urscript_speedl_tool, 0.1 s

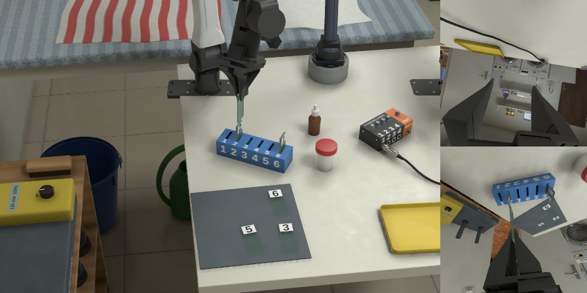R 24 874 1247, -22 90 -38, 90 4 -42, 3. L 532 914 1198, -6 45 -89, 100 0 -7, 75. Camera 1031, -1 63 78, 100 2 0

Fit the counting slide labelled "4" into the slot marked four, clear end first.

speedl(in_tool([-0.015, 0.153, 0.065, 0.17, 0.26, -0.11]), a=5) # right
rq_move(255) # right
speedl(in_tool([0.000, 0.000, 0.000, 0.00, 0.00, 0.00]), a=5) # left
rq_move(0) # left
